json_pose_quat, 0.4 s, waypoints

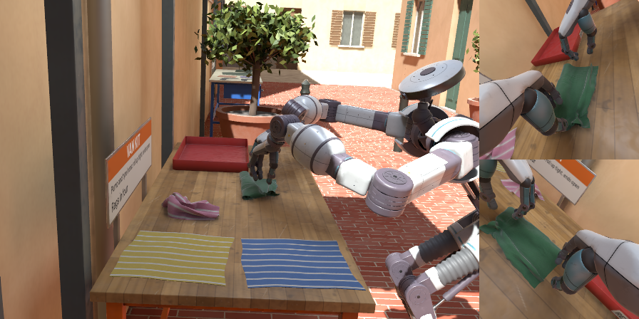R 778 -96 919, 2 0 -100, 96 29 2, 32, tips 21 32 153, 30 85 155, 6 85 154. L 794 131 924, 0 0 -100, -64 77 0, 38, tips 21 -29 154, 30 -87 155, 6 -87 155. Base. Camera 881 1900 1459, 0 -97 -26, -100 -2 4
{"right": {"position": [0.778, -0.096, 0.919], "rotation": [0.007, 0.598, 0.802, 0.005], "gripper": 0.032, "thumb": [0.021, 0.032, 0.153], "index": [0.030, 0.085, 0.155], "middle": [0.006, 0.085, 0.154]}, "left": {"position": [0.794, 0.131, 0.924], "rotation": [0.001, -0.340, 0.940, -0.002], "gripper": 0.038, "thumb": [0.021, -0.029, 0.154], "index": [0.030, -0.087, 0.155], "middle": [0.006, -0.087, 0.155]}, "base": [0.000, 0.000, 0.000]}

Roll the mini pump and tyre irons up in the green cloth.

{"right": {"position": [0.808, -0.087, 0.927], "rotation": [0.006, 0.584, 0.812, 0.001], "gripper": 0.042, "thumb": [0.021, 0.025, 0.153], "index": [0.030, 0.090, 0.155], "middle": [0.006, 0.090, 0.154]}, "left": {"position": [0.810, 0.121, 0.927], "rotation": [0.007, -0.453, 0.891, 0.000], "gripper": 0.046, "thumb": [0.021, -0.024, 0.154], "index": [0.030, -0.092, 0.155], "middle": [0.006, -0.092, 0.155]}}
